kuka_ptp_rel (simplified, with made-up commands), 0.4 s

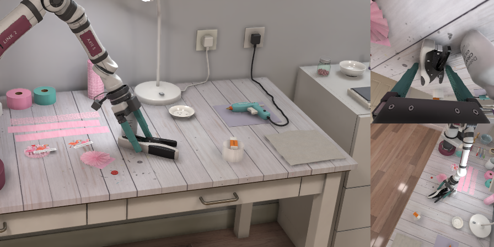R joints -43 51 99 -72 34 108, 420 248 19, 48 -15 -87, 30 95 0, 72. Camera 544 -1331 889, 0 89 -45, 100 3 5

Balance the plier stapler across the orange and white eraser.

PTP_REL {A1 -0.02, A2 0.18, A3 -0.15, A4 -0.07, A5 0.01, A6 0.10}
GRIP(32.5)
